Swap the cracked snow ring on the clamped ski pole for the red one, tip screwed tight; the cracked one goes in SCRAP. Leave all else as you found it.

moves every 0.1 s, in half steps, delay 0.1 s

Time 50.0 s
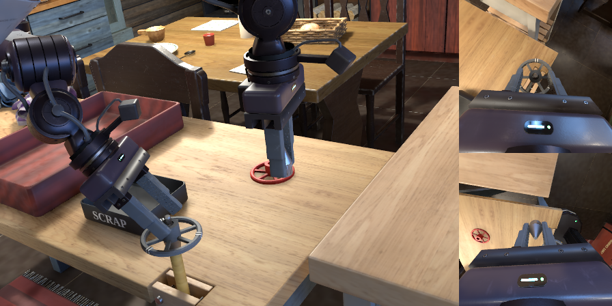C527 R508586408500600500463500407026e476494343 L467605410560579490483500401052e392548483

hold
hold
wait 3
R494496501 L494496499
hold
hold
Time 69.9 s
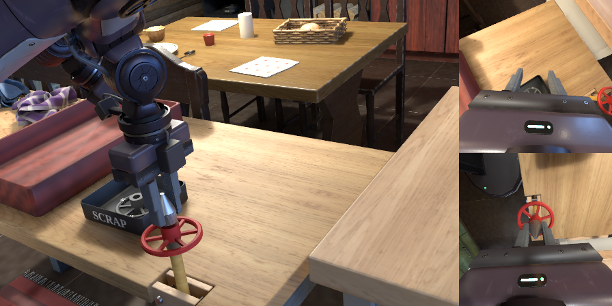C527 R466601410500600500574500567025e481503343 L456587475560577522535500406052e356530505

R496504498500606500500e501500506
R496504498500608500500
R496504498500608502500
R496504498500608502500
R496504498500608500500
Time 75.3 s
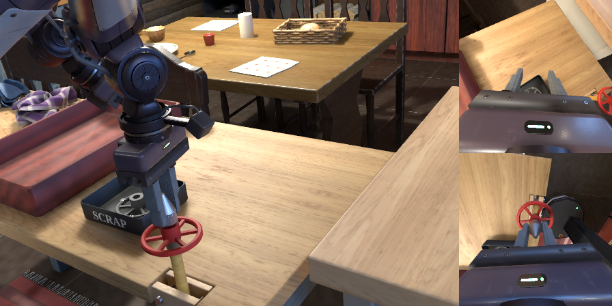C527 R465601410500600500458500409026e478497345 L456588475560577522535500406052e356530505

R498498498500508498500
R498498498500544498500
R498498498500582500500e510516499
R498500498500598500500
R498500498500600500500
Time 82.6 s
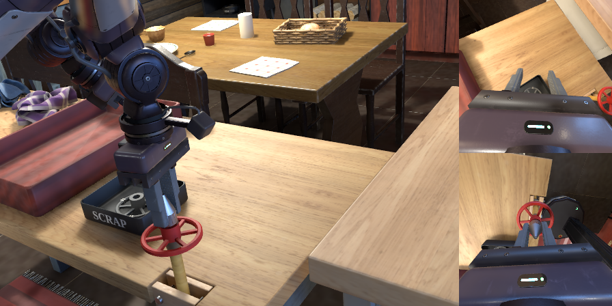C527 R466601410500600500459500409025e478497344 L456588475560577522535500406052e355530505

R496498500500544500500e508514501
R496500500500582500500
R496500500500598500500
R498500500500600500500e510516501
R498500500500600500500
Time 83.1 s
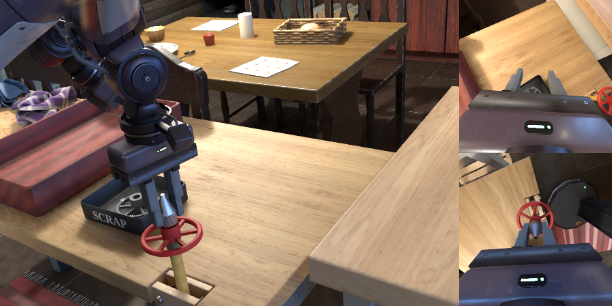C527 R466601410500600500414500450025e480501344 L456587475560577522535500406052e355530505

R498500500500602500500
R498500500500602500500e506514503
R498500500500602500500
R498500500500600500500e506514505
R498500500500602500500e499500508
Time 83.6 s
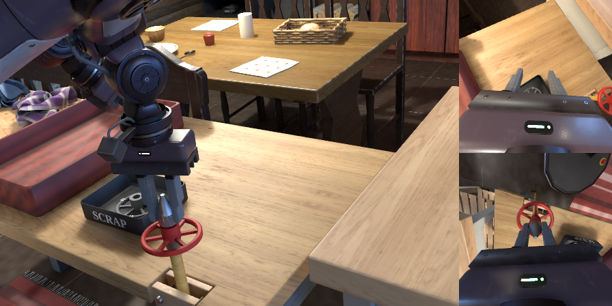C527 R466601410500600500410500543025e482504343 L456588475560577522535500406052e355530505

R498500500500602500500
R498500500500600500500
R498500500500602500500
R498500500500602500500e499498506
R498500500500600500500
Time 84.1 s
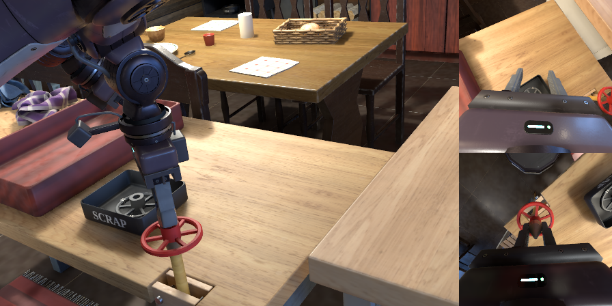C527 R465601410500600500486500599025e482503343 L456587475560577522535500406052e355530505

R498500500498602500500
R498500498500602500500
R498498498500602500500e500498504
R498498498500602500500
R498498498500602500500
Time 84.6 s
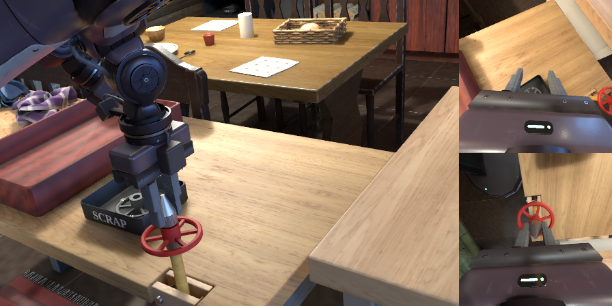C527 R465602410500600500574500567025e482504343 L456587475560577522535500406052e355530505

R498498498500600500500
R498498498500600500500
R498498498500602500500e495490507
R498498498500602500500
R498498498500602500500
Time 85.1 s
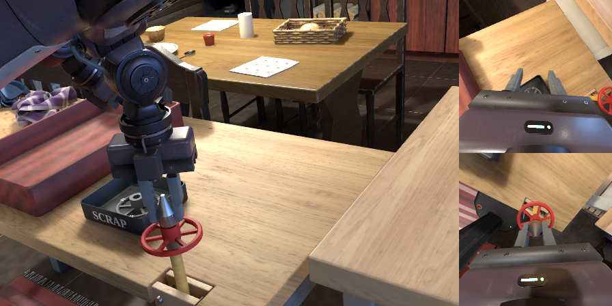C527 R466602410500600500597500476025e482503343 L456588475560577522535500406052e355530505

R498498498500594500500
R496498498500558500500
R496498498500520500500
hold
hold
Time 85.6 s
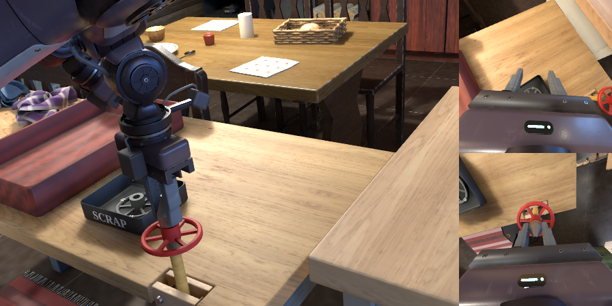C527 R466602410500600500569500428025e482504343 L456588475560577522535500406052e355530505

R496498498500498502513
hold
hold
hold
R498498500
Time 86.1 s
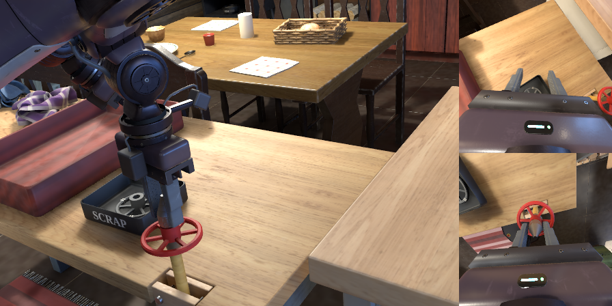C527 R465602410500600500570500428038e482504343 L456587475560577522535500406052e355530505

hold
R498500500500476500500
R498500500500436498500e497496506
R498498500500408498500
R498498498500398500500
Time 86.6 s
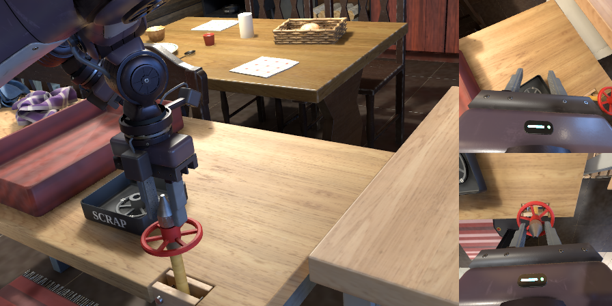C527 R466602410500600500593500464038e481503343 L456588475560577522535500406052e355530505

R498498498500398500500e498492504
R498498500500398500500
R498500500500398500500
R498500500500398500500
R496498498500400500500
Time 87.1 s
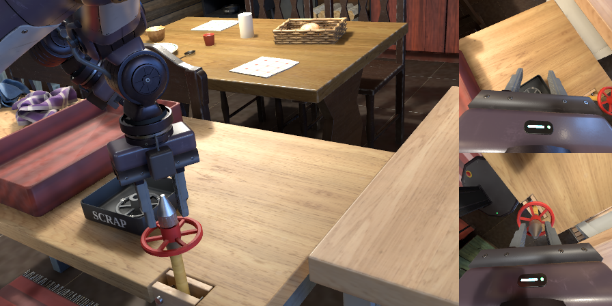C527 R466602410500600500582500558038e479499344 L456588475560577522535500406052e355530505

R496498500500400500500e495490506
R498498500500398500500
R500498500500398500500
R498498498502398500500e502504500
R498498498502398500500e506512499
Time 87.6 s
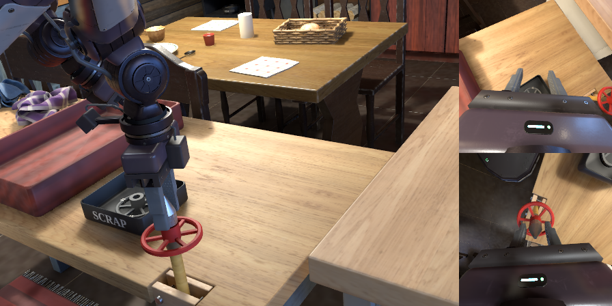C527 R465602410500600500498500600038e478497345 L456587475560577522535500406052e355530505

R498500498500398500500
R498500500500398498500e499498508
R498498500500398498500e506510501
R498498500500398500500
R498498500500400500500
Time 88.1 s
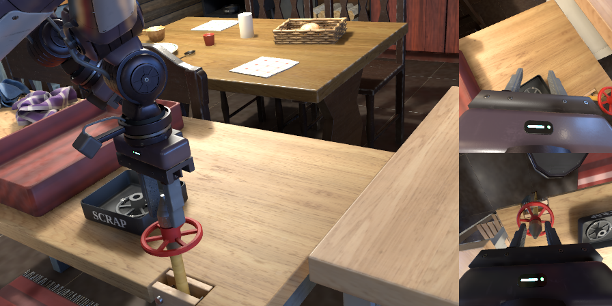C527 R465602410500600500415500553038e478497345 L456588475560577522535500406052e355530505

R498498498500398500500e504504502
R498498498500398500500e510514499
R498500500500398500500
R498500500500398500500e495492507
R498498498500398500500e504508500
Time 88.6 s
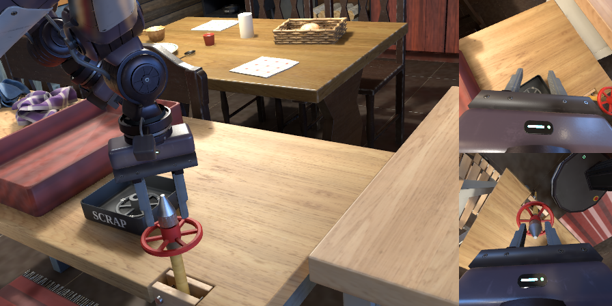C527 R466602410500600500409500459038e478496345 L456588475560577522535500406052e355530505

R498498500500398500500
R498500500500400500500e497494506
R498498498500422500500
R498498498500464500500
R498498500
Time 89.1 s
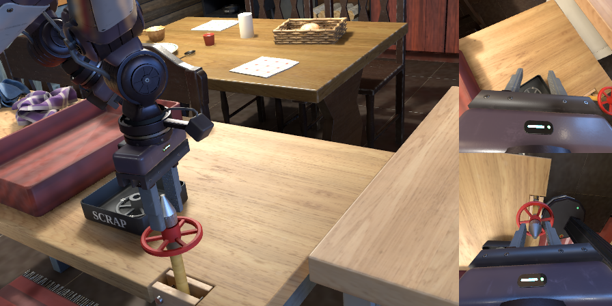C527 R466602410500600500461500408038e477496345 L456588475560577522535500406052e355530505

R498500500500500500500
hold
R498498500500500500462
hold
hold
hold
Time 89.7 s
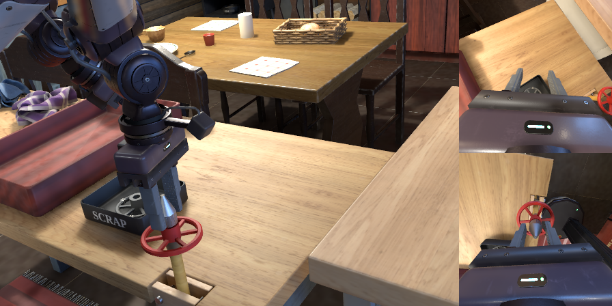C527 R465602410500600500461500408026e477496345 L456587475560577522535500406052e355530505

hold
hold
R498500498500524500500
R498500498500566500500
R498500498500592500500e510518499
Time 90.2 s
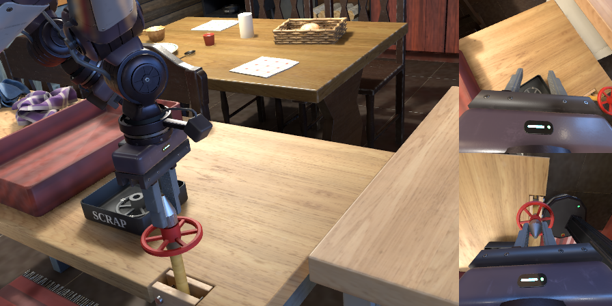C527 R466602410500600500440500420026e478496345 L456588475560577522535500406052e355530505

R498500498500600500500
R498500498500602500500
R498500498500602500500e510516501
R498500498500602500500
R498500498500602500500
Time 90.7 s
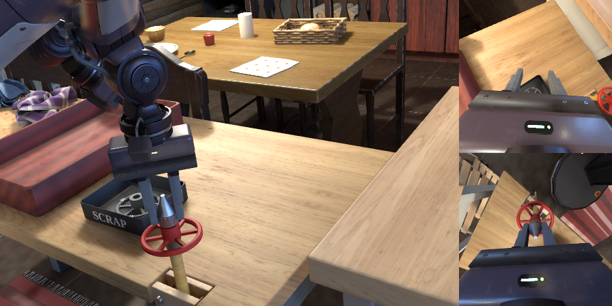C527 R466602410500600500400500504026e480500344 L456587475560577522535500406052e355530505

R498500498500600500500e508518501
R498500498500600500500
R498500498500602500500
R496500498500602500500e508514503
R496500498500602500500e502502504
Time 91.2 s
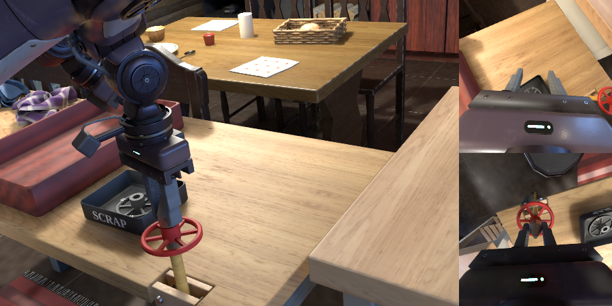C527 R466602410500600500448500585026e482504343 L456587475560577522535500406052e355530505

R496500498500602500500
R496500498500602500500
R496500498500602500500
R496500500500602500500
R496500500500602500500e497492508
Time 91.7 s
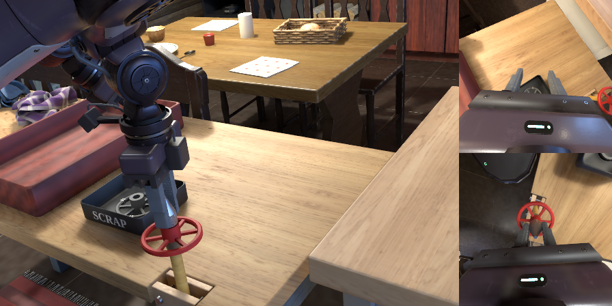C527 R466602410500600500542500591026e482504343 L456588475560577522535500406052e355530505

R496500500500600500500
R496500500500600500500
R496500500500602500500
R498500500500602500500e500496504
R498500500500602500500
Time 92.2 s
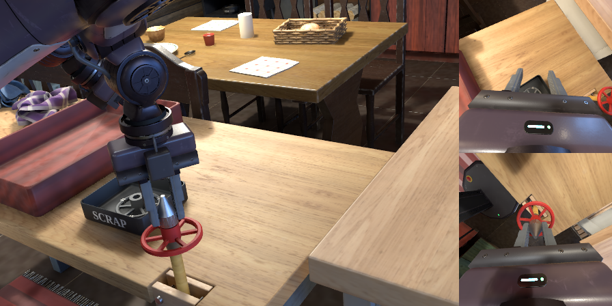C527 R466602410500600500599500516026e482503343 L456587475560577522535500406052e355530505

R498500500500602500500
R498500500500602500500
R498500500500602500500
R498500500500578500500e506512503
R498500500500536500500
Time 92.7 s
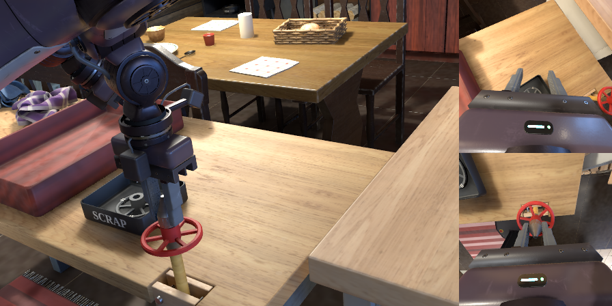C527 R466602410500600500573500432026e482505343 L456588475560577522535500406052e355530505

hold
hold
R498498500500500500512
hold
hold
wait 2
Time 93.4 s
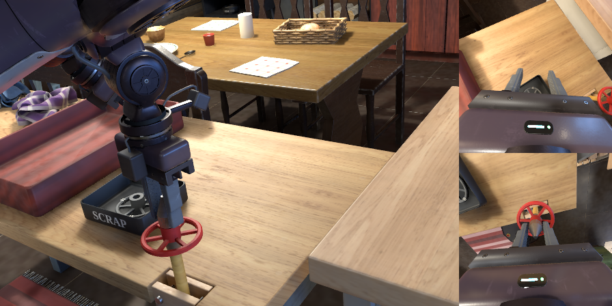C527 R466602410500600500570500429038e483505343 L456588475560577522535500406052e355530505

hold
R498500498500492500500
R498500498500456500500
R498498500500418500500
R498498500500400500500e497492506
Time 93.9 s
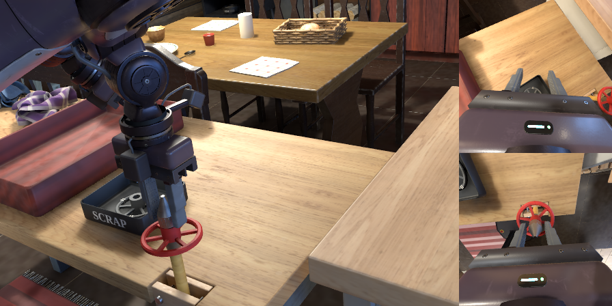C527 R466602410500600500590500456038e482504343 L456587475560577522535500406052e355530505

R498500500500398500500
R498500500500398500500
R498498500500398500500e495490506
R498498498500398500500
R498498498500398500500
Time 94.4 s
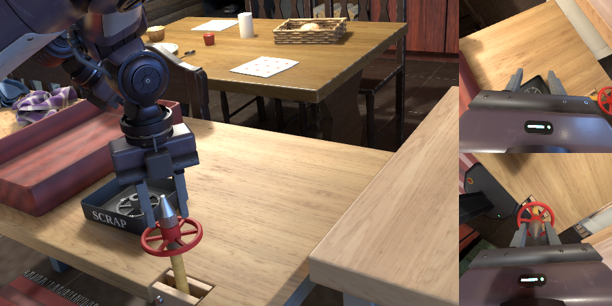C527 R466602410500600500586501551038e480501344 L456588475560577522535500406052e355530505

R496498500502398500500
R498500498500398500500e495490506
R498500500500398500500
R498498500500398500500
R498498500502398500500
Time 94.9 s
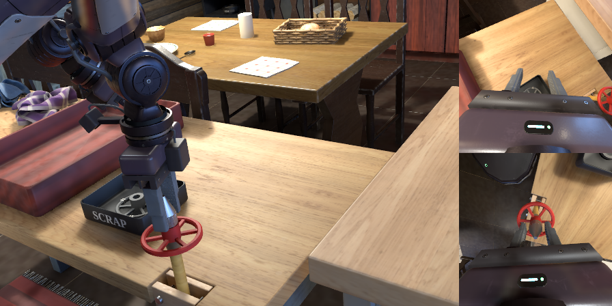C527 R466602410500600500505500600038e478497345 L456588475560577522535500406052e355530505

R498498498502400500500e504508500
R498498498500400498500e508512501
R498500498500398498500
R498500500500398500500e497494506
R498498500500398500500e506508501
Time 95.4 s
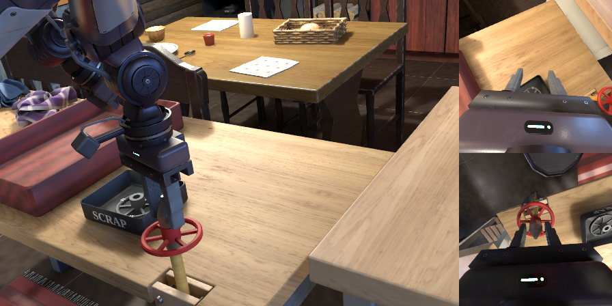C527 R466602410500600500420500560038e478497345 L456588475560577522535500406052e355530505

R498498500500398500500
R498498498500398500500e497494506
R498498498500398500500e506508501
R498498500500398500500e506510501
R498500500500398500500
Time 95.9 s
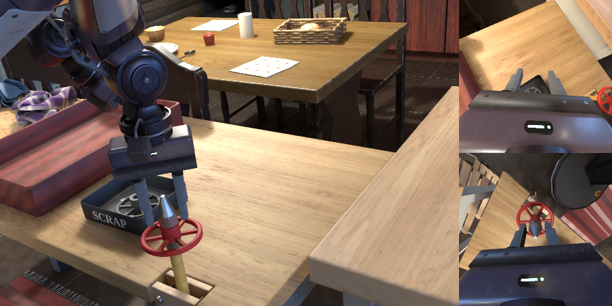C527 R466602410500600500406500466038e479498345 L456588475560577522535500406052e355530505

R498498500500398500500e498494504
R498498498500398500500e506508501
R498500500500406500500
R498500500500442500500
R498498498500480500500
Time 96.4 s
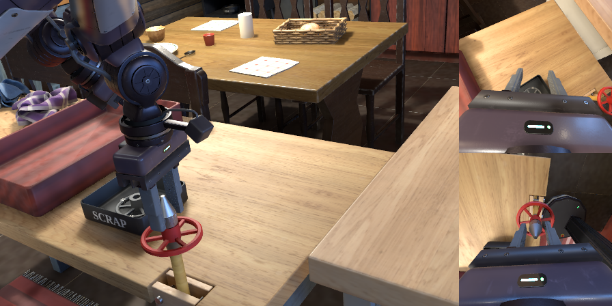C527 R466602410500600500462500407038e478497345 L456588475560577522535500406052e355530505

hold
hold
R498498500500502500462
hold
R498500500500500500500
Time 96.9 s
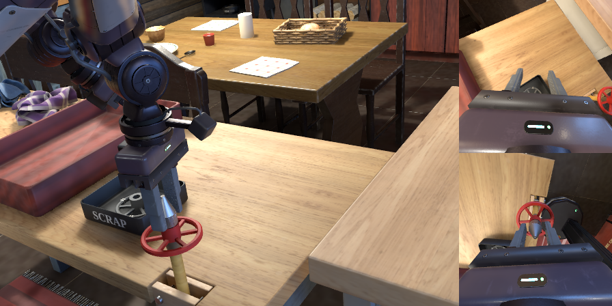C527 R466602410500600500463500407038e478496345 L456588475560577522535500406052e355530505

hold
hold
hold
R498498500500506500500
R498498500500542500500e506512501
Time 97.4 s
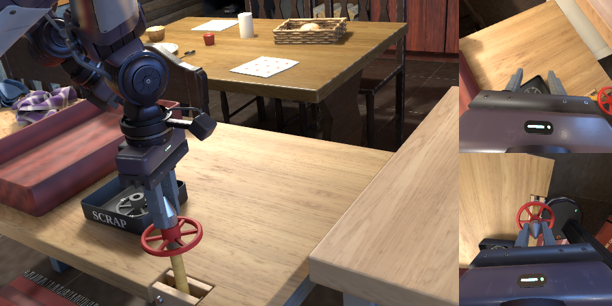C527 R466602410500600500462500408025e478497345 L456588475560577522535500406052e355530505

R498498500500582500500
R498498500500598500500
R498498500500600500500e510516501
R498498500500600500500
R498498500500600500500
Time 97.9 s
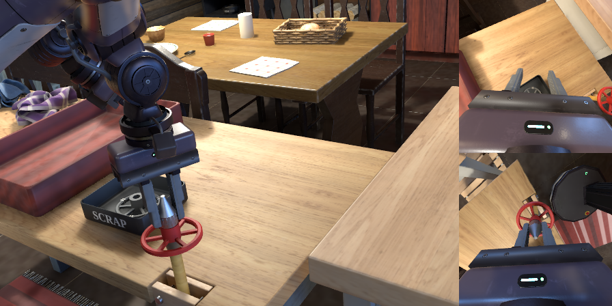C527 R466602410500600500404500471025e480501344 L456587475560577522535500406052e355530505

R498498500500600500500e508516501
R498498500500600500500
R498498500500600500500
R498498500500602500500e506514503
R498498500500602500500e502504504
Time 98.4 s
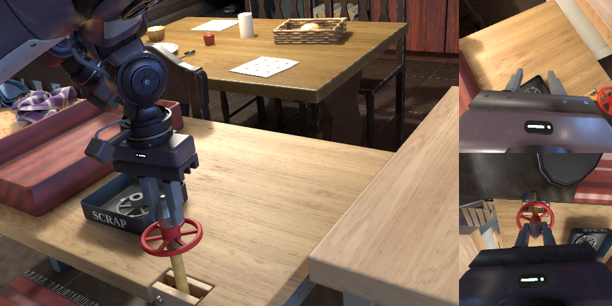C527 R466602410500600500422500563025e482504343 L456588475560577522535500406052e355530505

R498498500500600500500
R498498500500600500500
R498498500500600500500
R498498500500600500500
R498498498500600500500e495492506
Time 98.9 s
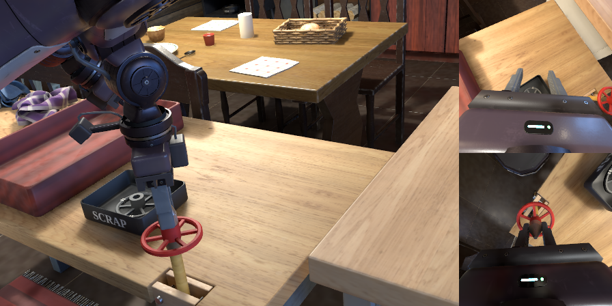C527 R466602410500600500507500600025e482505343 L456588475560577522535500406052e355530505

R498498498500600500500
R498498498500600500500
R498498498500602500500
R498498500500602500500e499496506
R498498500500600500500
